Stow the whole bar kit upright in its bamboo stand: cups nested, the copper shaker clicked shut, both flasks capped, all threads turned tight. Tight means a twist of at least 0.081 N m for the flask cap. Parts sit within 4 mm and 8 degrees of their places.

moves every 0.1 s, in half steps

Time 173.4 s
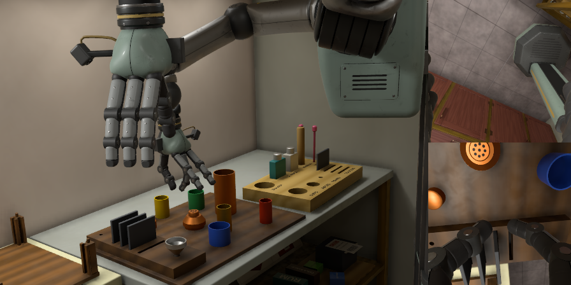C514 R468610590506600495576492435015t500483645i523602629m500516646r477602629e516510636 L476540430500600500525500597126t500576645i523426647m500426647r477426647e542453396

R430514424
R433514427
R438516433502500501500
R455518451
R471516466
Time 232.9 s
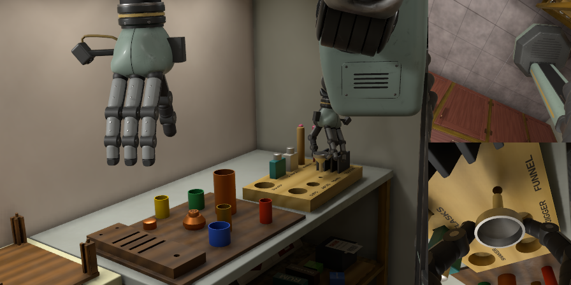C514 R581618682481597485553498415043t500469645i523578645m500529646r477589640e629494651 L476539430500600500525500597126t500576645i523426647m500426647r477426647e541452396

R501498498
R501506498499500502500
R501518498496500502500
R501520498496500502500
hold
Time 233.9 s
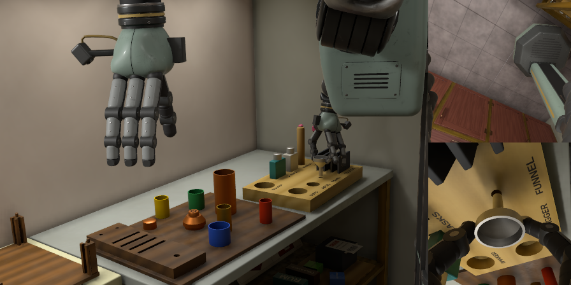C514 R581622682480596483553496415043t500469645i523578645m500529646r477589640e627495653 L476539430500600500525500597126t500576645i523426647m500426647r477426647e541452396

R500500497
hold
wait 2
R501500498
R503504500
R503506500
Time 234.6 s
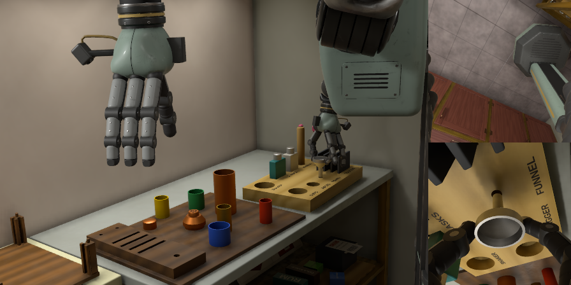C514 R581622682480596483553496415043t500469645i523578645m500529646r477589640e627496653 L476539430500600500525500597126t500576645i523426647m500426647r477426647e541452396

R503508500
R501508498
R501498498
hold
hold
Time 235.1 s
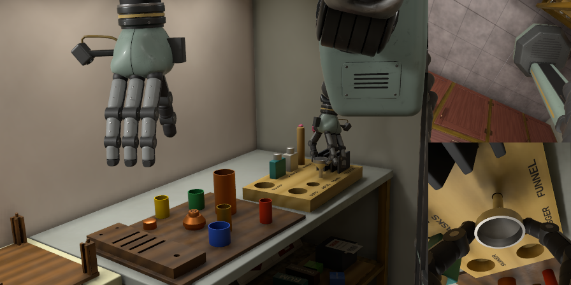C514 R581623682480596483553496415043t500469645i523578645m500529646r477589640e626496654 L476539430500600500525500597126t500576645i523426647m500426647r477426647e541452396

hold
hold
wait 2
R501502496
R501506498
R501508498
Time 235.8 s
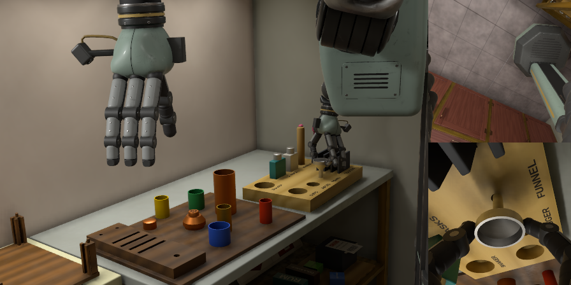C514 R581624682480596483553496415043t500469645i523578645m500529646r477589640e626496654 L476539430500600500525500597126t500576645i523426647m500426647r477426647e541452396

R501510498
R501510498
R501508498
R501508498
R501508498
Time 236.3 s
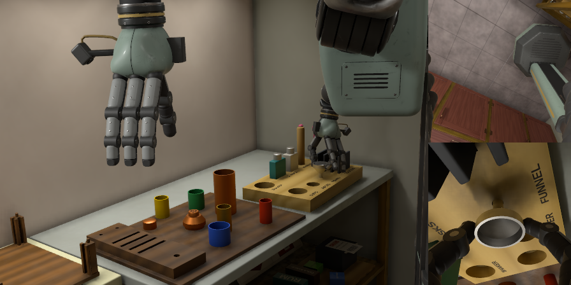C514 R581627682480596483553496415043t500469645i523578645m500529646r477589640e624498655 L476539430500600500525500597126t500576645i523426647m500426647r477426647e541452396

R501510498
R501510498
R501508498
R502508497
hold
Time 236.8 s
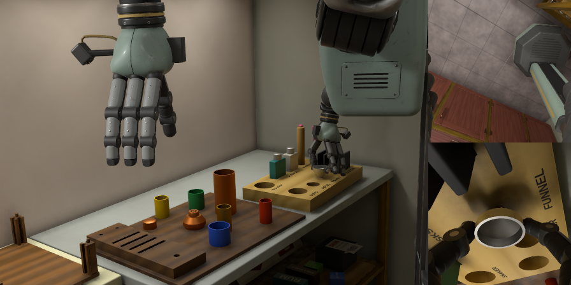C514 R581630682480596483553496415043t500469645i523578645m500529646r477589640e622499656 L476539430500600500525500597126t500576645i523426647m500426647r477426647e541452396

R501500498
R501498498
hold
hold
hold
hold
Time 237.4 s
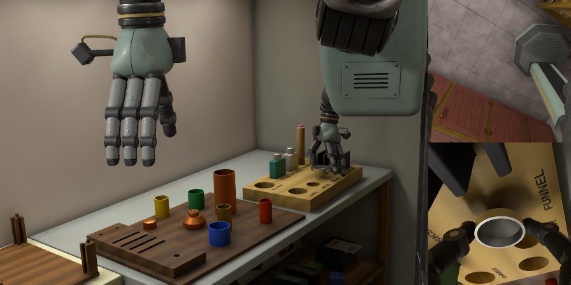C514 R581630682480596483553496415043t500469645i523578645m500529646r477589640e622499656 L476539430500600500525500597126t500576645i523426647m500426647r477426647e541452396

hold
R501500498500502500500t500507498m500488497
Rt500502500m500497500
R501498498500502500500t500499500m500501500
hold
R501496498t500499500m500501500
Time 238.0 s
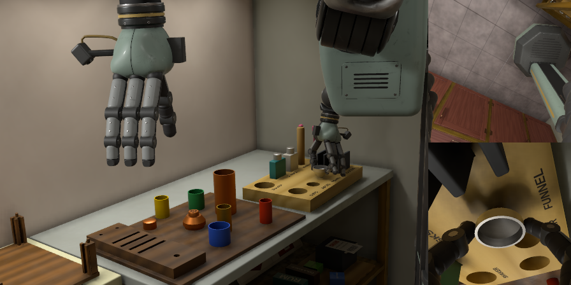C514 R581630682480596483551496414046t500467645i523578645m500531647r477589640e623499656 L476539430500600500525500597126t500576645i523426647m500426647r477426647e541452396

R501492498t500499500
R501478498t500496500m500503500
R500460497502498501500t500496500m500503500
R485436496500496500500i500503499r500502499
R465422495i500513493r500506495
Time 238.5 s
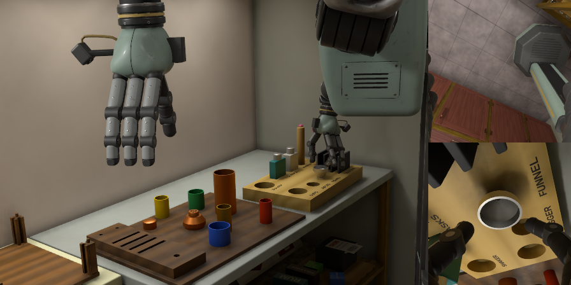C514 R580621682480596483553496415052t500464645i523578645m500534647r477589640e626495654 L476539430500600500525500597126t500576645i523426647m500426647r477426647e541452396

R435434495501496498500i500514492r500509493
R409454492502494497500i500516489r500507495
R395468488504492495500i500513491r500507495e460520524
R392476485504492495500i500510493e452528528
R395482481504494495500i500506495r500504497e442532528
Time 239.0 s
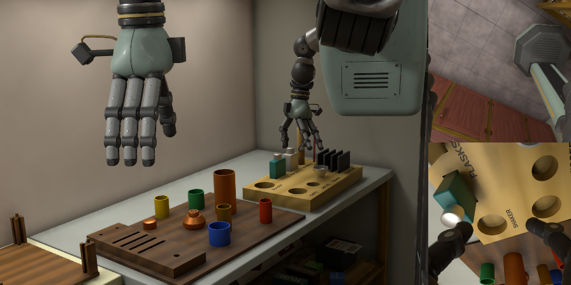C514 R555609680484597485557497418053t500463645i523600632m500534647r477596635e619496657 L476539430500600500525500597126t500576645i523426647m500426647r477426647e541452396

R397486472504492495500r500504497
R401488460504490495500i500501499r500504496
R405488453504492495500i500504496r500504496
R409488441505492494500i500504496
R418490430505490494500i500504496r500502498
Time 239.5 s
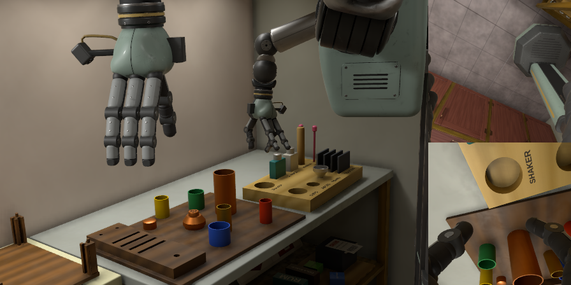C514 R528606669490599487563496423053t500463645i523600632m500534647r477598633e601505664 L476539430500600500525500597126t500576645i523426647m500426647r477426647e541452396

R427492419507490495500
R439492413507490495500
R447492406505490497500r500506495
R456494401504490495500e425518502
R463496399505490494500r500507494
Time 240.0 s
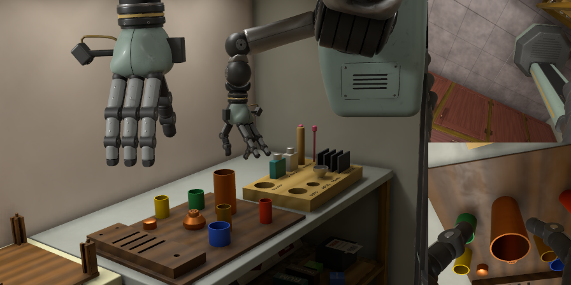C514 R511605644496600492571497429053t500463645i523599632m500534647r477600632e582512666 L476539430500600500525500597126t500576645i523426647m500426647r477426647e541452396

R467498397507492495500r500503497
R473500392505492497500e410512488
R477502395504492495500e406496484
R480516397502492497500e397492475
R483536402502494497500e400496469
